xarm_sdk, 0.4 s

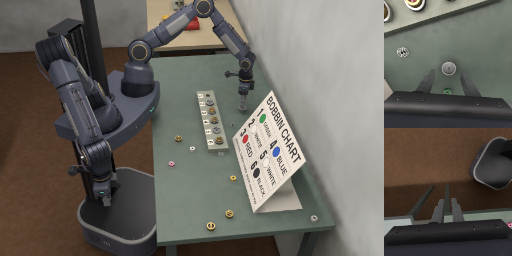R 308 -481 163, 0 0 -100, -50 86 0, 15. L 514 376 68, 0 0 -100, -18 98 0, 56. Base. Camera 889 -1094 1155, -31 70 -65, 91 41 0
right.set_servo_cartesian([307.7, -480.7, 163.0, 179.8, -0.1, -149.7])
right.set_gripper_position(115)
left.set_servo_cartesian([513.9, 376.0, 68.4, -179.8, -0.1, -169.7])
left.set_gripper_position(434)
base.move(0.0, 0.0, 0.0)

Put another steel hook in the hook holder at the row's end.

right.set_servo_cartesian([307.8, -481.0, 163.0, 179.8, -0.1, -149.7])
left.set_servo_cartesian([514.7, 378.4, 43.9, -179.8, 0.1, -169.7])
base.move(0.0, 0.1, 0.0)
